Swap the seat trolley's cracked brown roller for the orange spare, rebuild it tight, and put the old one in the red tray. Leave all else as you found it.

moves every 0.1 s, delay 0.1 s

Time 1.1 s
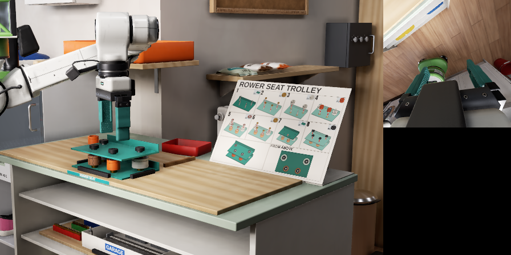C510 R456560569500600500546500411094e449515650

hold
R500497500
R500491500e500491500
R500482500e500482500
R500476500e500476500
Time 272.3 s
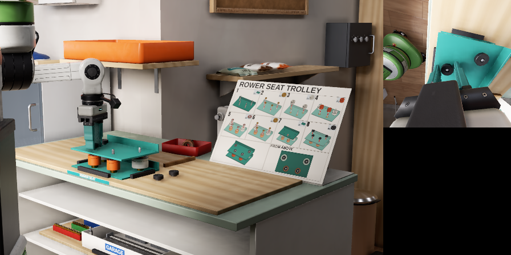C510 R425592687500600500532500595035e343537678

hold
R500500500
R500500500500504500500
R500500500500523500500
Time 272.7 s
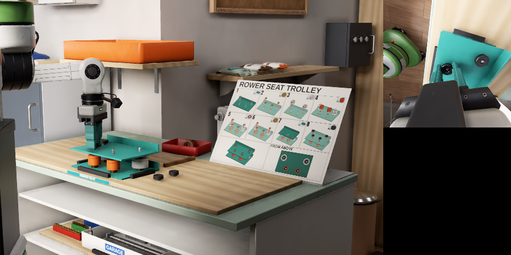C510 R425592687500600500530500595027e343537678

R500500500500545500500
R500500500500556500500e499491501
R500500500500558500500
R500500500500559500500
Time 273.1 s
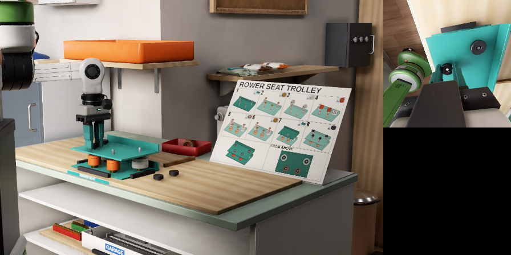C510 R425592687500600500567500574027e343536678

R500500500500559500500e500492501
R500500500500559500500
R500500500500559500500e498493500
R500500500500559500500
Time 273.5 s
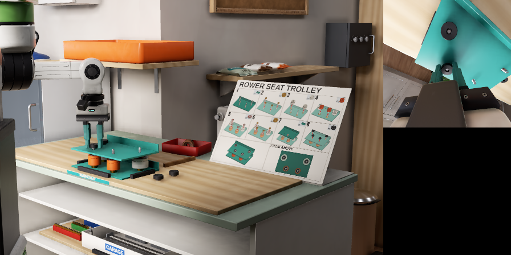C510 R425592687500600500600500500027e343532678

R500500500500559500500e501492501
R500500500500559500500
R500500500500559500500
R500500500500558500500e500494500
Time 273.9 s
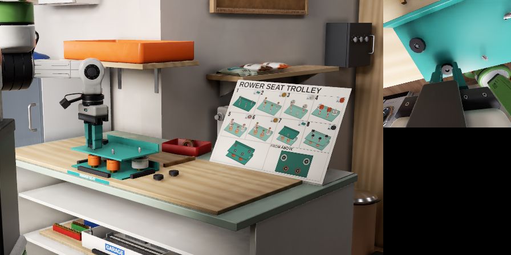C510 R425592687500600500557500418027e343530678

R500500500500558500500
R500500500500559500500
R500500500500559500500e502495501
R500500500500559500500
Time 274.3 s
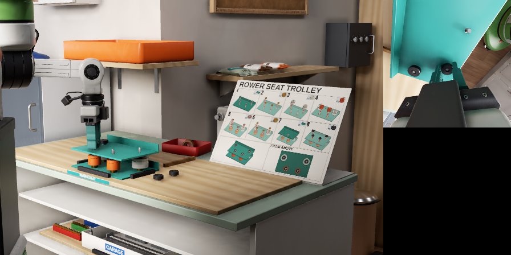C510 R425592687500600500477500403027e343528678

R500500500500559500500
R500500500500559500500e500495500
R500500500500559500500
R500500500500559500500
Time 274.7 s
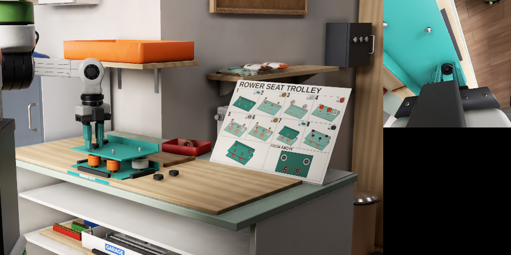C510 R425592687500600500412500453027e343526679

R500500500500558500500
R500500500500558500500e501495501
R500500500500559500500
R500500500500559500500e500494501
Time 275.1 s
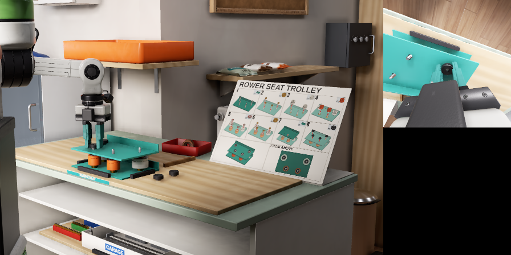C510 R425592687500600500406500534027e343525679

R500500500500555500510
R500500500500535500508
R500500500500514500500
hold
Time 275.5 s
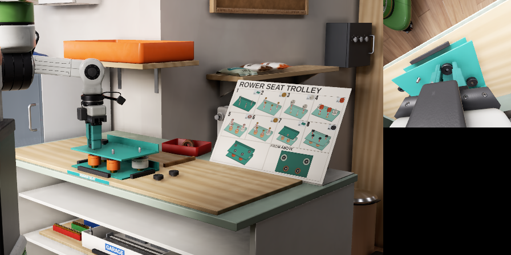C510 R425592687500600500452500588027e343524679

hold
hold
hold
hold
R500500500500477500500
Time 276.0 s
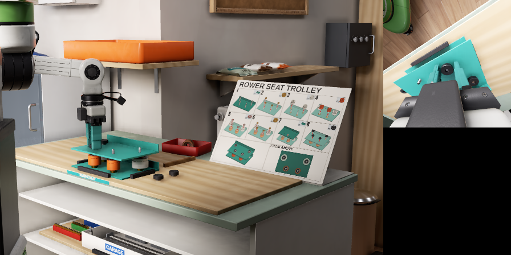C510 R425592687500600500454500589035e343524679

R500500500500453500500e501501500
R500500500500442500500
R500499499501441500500
R500500499500441500500e501502500
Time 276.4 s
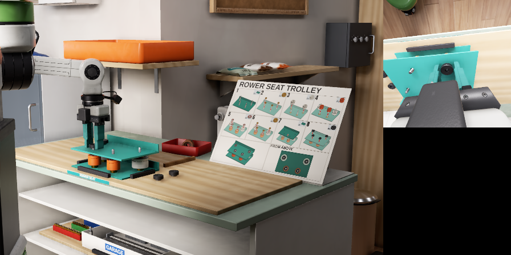C510 R425592688500600500415500553035e343524679

R500500500500441500500
R500500500500442500500
R500499500500442500500
R500499500500441500500e501501500
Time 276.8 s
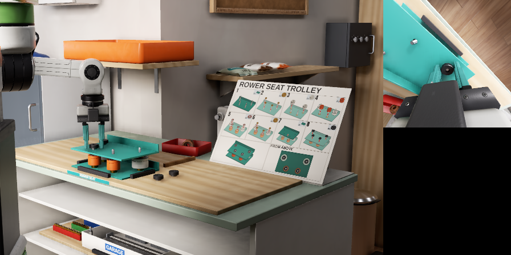C510 R425592687500600500404500472035e343526679

R500500500500441500500
R500500500500441500500
R500500500500441500500e501504500
R500499500500441500500
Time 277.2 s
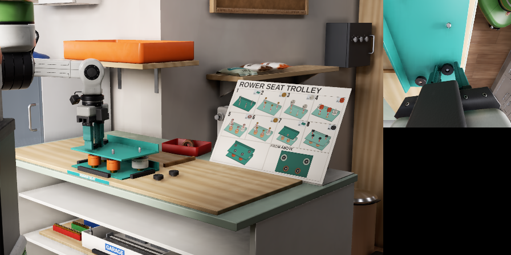C510 R425592687500600500458500409035e343528678

R500500499500442500500
R500500500500442500500e501505500
R500500500500441500500
R500499500500441500500e501504500
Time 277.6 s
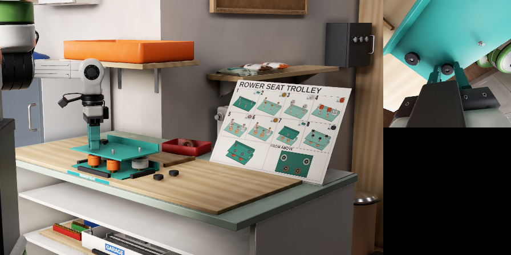C510 R425592687500600500539500408035e343530678

R500499499500441500500
R500499500500442500500e501504500
R500500500500442500500
R500500500500441500500
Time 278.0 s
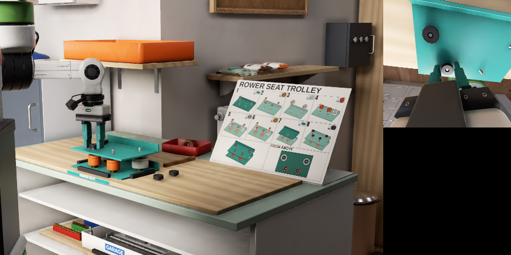C510 R425592687500600500595500469035e343532678

R500500499500441500500e500507499
R500500500500441500500
R500500500500441500500e500506499
R500500500500441499500
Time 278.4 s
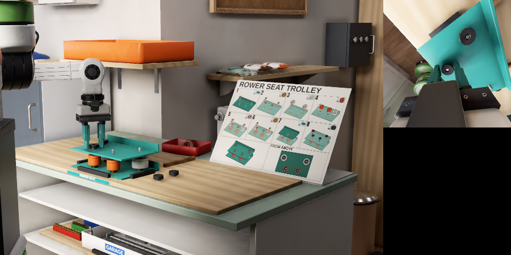C510 R425592687499600500591500541035e343535678

R500499500500445500480e500507499
R500500500500465500500
hold
R500500499500498500500
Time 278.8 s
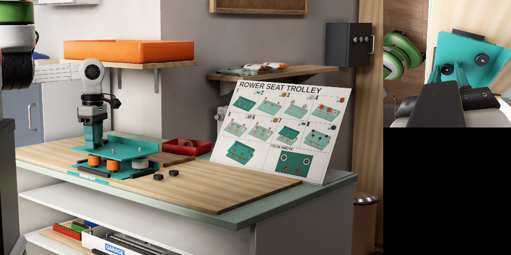C510 R425592688500600500535500594035e343538678

hold
hold
R500499500500504500500
R500499500500524500500
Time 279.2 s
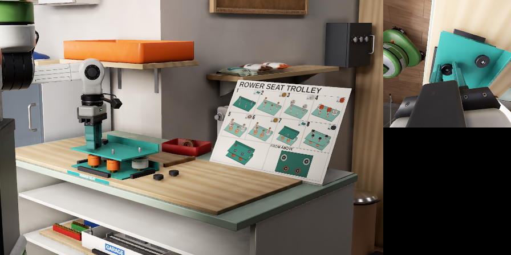C510 R425592687500600500530500595027e343538677

R500499500500545500500e499492501
R501499500500556500500
R501499500500558500500e501490502
R500499500500559500500
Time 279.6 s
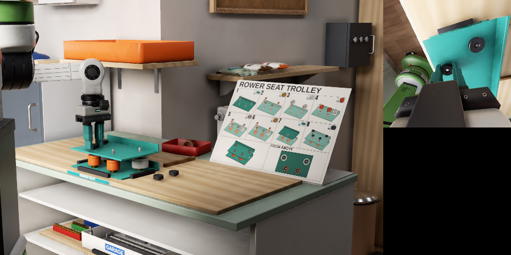C510 R425592687500600500574500567027e343536678

R500499500500559500500e499490501
R500499500500559500500
R500499500500559500500
R500499500500559500500e501493501
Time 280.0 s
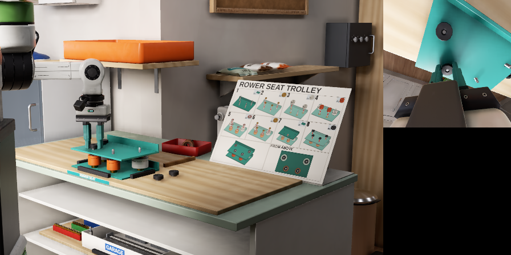C510 R425592687500600500598500478027e343532678

R500499500500559500500
R500500500500558500500e499494500
R500500500500558500500
R500500500500559500500e501492501
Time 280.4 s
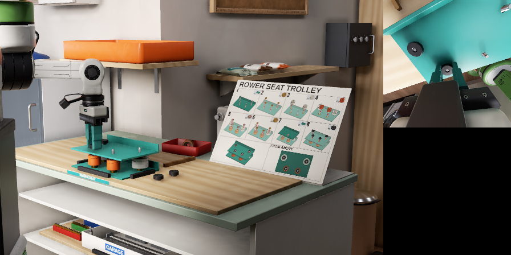C510 R425592687500600500549500413027e343530678

R500500500500559500500
R500500500500559500500
R500500500500559500500e500496500
R500500500500559500500
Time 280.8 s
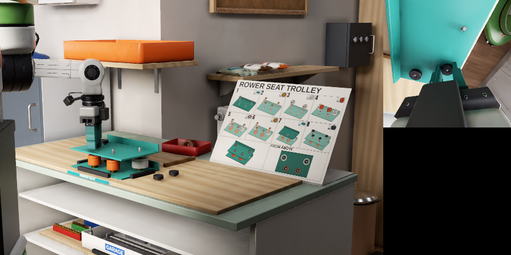C510 R425592687500600500467500406027e343528679

R500500500500558500500e500493500
R500500500500558500500
R500500500500559500500
R500500501500559500500
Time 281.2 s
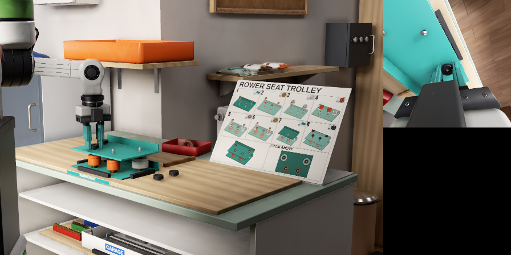C510 R425592687500600500408500462027e343526679

R500500501500559500500e501494501
R500500501500559500500
R500500501500559500500
R500500500500559500500e501496501
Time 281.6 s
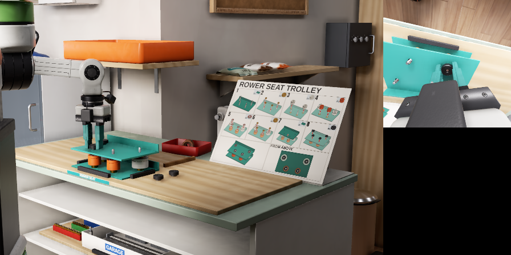C510 R425592687500600500410500544027e343525679

R500500500500555500510
R500500500500535500508
R500500500500514500500
hold
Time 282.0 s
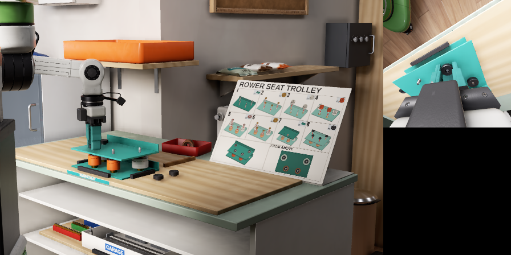C510 R425592687500600500453500588029e343524679

hold
R501499500
R501499500500496500500
R500499500500475500500
R500500500500453500500e500500500
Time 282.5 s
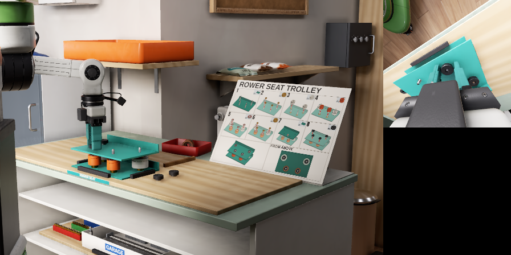C510 R425592687500600500453500588035e344524679

R500500500500442500500
R500500499500440500500
R500500499500440500500e499502500
R500500500500439500500
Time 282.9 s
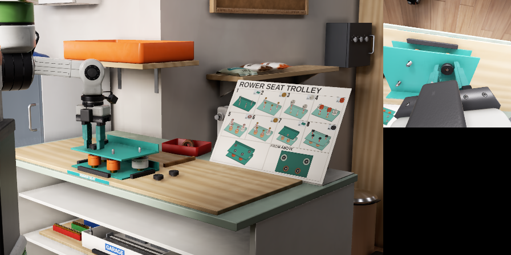C510 R425592687500600500409500542035e343525679

R500499500500439500500
R500499500500439500500
R500500500500440500500e502503500
R500500500500440501500
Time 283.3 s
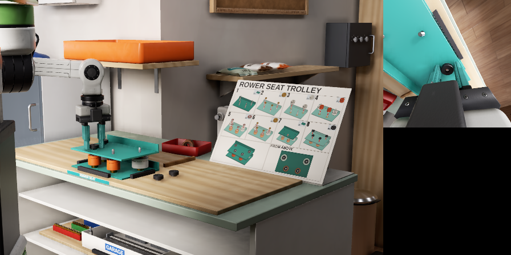C510 R425592687500600500415500448035e343527679

R500500500500439501500
R500500500500439500500e501504500
R500499500500439500500
R500499499500440500500
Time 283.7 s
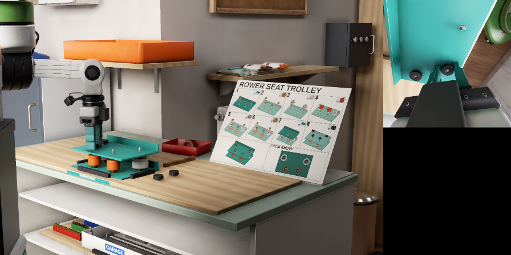C510 R425592688500600500485500401035e343528679

R500500500500440500500e499506499
R500500500500439500500
R500500500500439500500e499505499
R500500500500444500480
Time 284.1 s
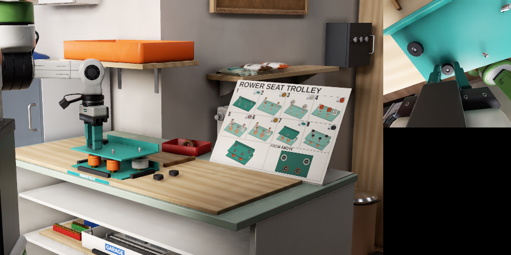C510 R425592687500600500557500418035e343531678

R500499500500464500500
R500500499500486500500
hold
R500500499500500500500
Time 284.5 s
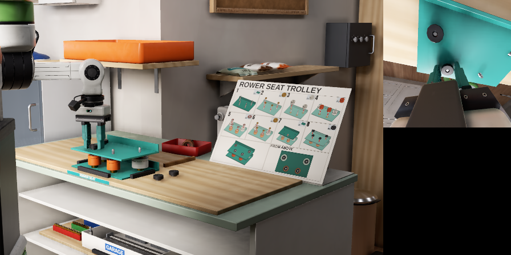C510 R425592687500600500595500470031e343533678

R500500500
hold
hold
R500500500500523500500e501494501
R500500500500547500500
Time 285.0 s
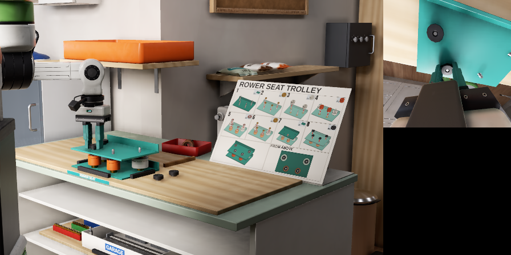C510 R425592687500600500595500470027e343533678

R500500500500558500500
R500500500500559500500e501493501
R500500500500559500500
R500500500500559500500
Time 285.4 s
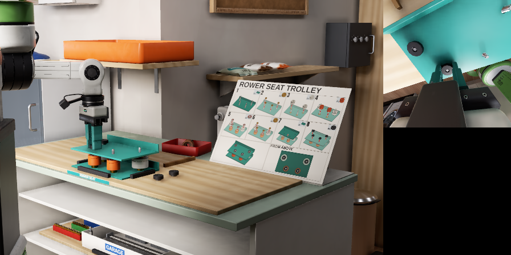C510 R425592687500600500559500419027e343530678

R500500500500559500500e502493501
R500500500500559500500
R500500500500559500500
R500500500500559500500e499497500
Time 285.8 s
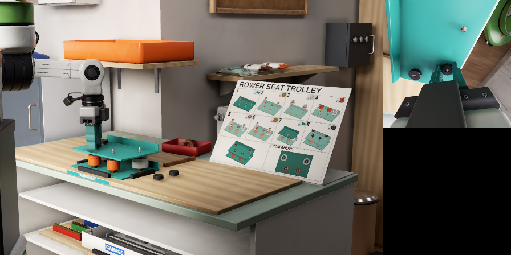C510 R425592687500600500478500402027e343527679

R500500500500559500500
R500500500500559500500e499495500
R500500500500558500500
R500500500500558500500e500494501
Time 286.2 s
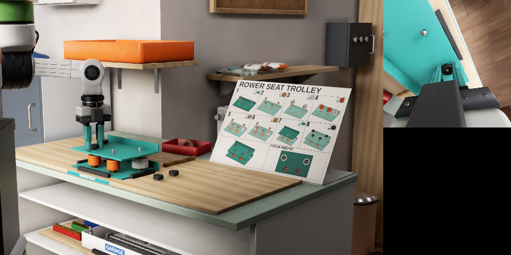C510 R425592687500600500408500462027e343526679

R500500500500559500500
R500500500500559500500e499497500
R500500500500559500500
R500500500500556500500e500494501
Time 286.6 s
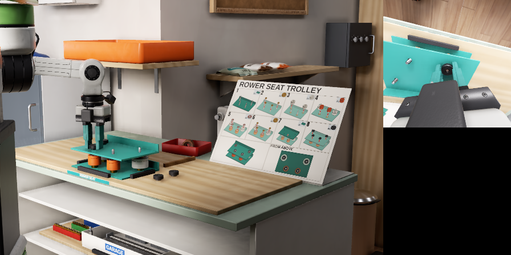C510 R425592687500600500410500543027e343525679

R500500500500537500500
R500500500500516500500
hold
hold
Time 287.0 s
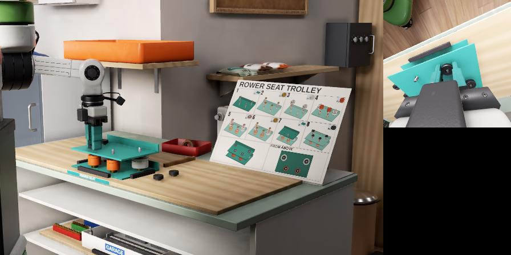C510 R425592687500600500442500582027e344523679

R500500500500502500515
hold
hold
hold
hold
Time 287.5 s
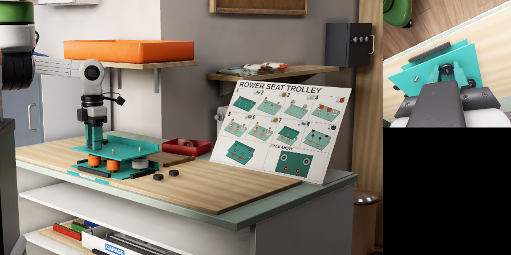C510 R425593687500600500443500582038e343523679

hold
hold
hold
R500494500500499500500
R500489500500497500500
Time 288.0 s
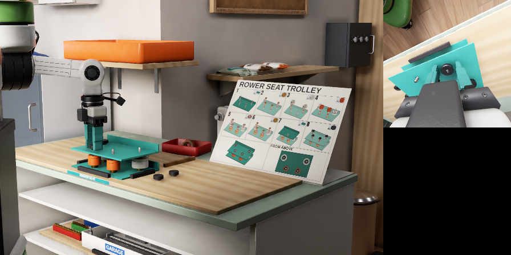C510 R425593687500600500444500583042e343523679

R501486499500492500500
R503486498500485500500
R512487492500473500500
R522490486500463500500e519492510
